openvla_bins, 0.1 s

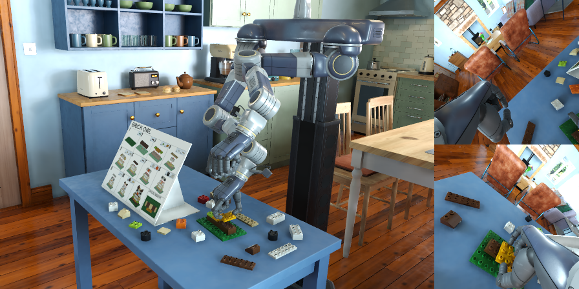R 33 242 1308, -3 96 29, -82 14 -56, 26, tips 17 19 107, 16 76 108, 6 45 63, -10 43 56, -22 42 51. L 16 96 1099, -3 96 28, 87 -12 48, 0, tips 17 -38 106, 18 -57 108, 6 -43 74, -10 -41 66, -21 -39 59. Base. Camera 641, 3 -96 -28

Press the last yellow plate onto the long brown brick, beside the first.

128 128 128 128 128 128 28 128 128 128 128 128 128 128 128 128 128 128 128 128 128 128 128 128 128 128 128 128 0 128 128 128 128 128 128 128 128 128 128 128 128 128 128 128 128 128 128
